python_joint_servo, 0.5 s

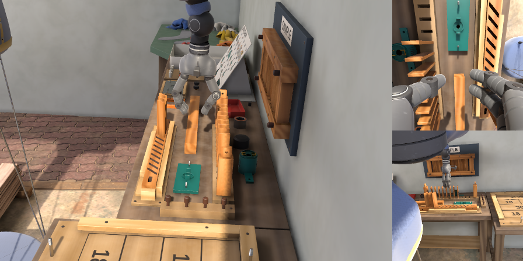R joints 103 24 -118 86 -68 15 -25, 855 -132 178, -3 2 -100, -100 6 3, 42, tips 0 -33 176, 15 31 177, -15 32 179. Torso joints 818. Base. Camera 909 -1468 698, -3 91 -41, 100 5 4
arm.servo_j([1.792, 0.424, -2.059, 1.503, -1.188, 0.258, -0.435])
arm.gripper.move(0.042)
arm.move_thumb(0.000, -0.033, 0.176)
arm.move_index(0.015, 0.031, 0.177)
arm.move_middle(-0.015, 0.032, 0.179)
torso.move(0.818)
base.move(0.000, 0.000, 0.000)

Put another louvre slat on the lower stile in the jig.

arm.servo_j([1.782, 0.383, -2.165, 1.258, -1.131, 0.333, -0.928])
arm.gripper.move(0.041)
arm.move_thumb(0.000, -0.032, 0.176)
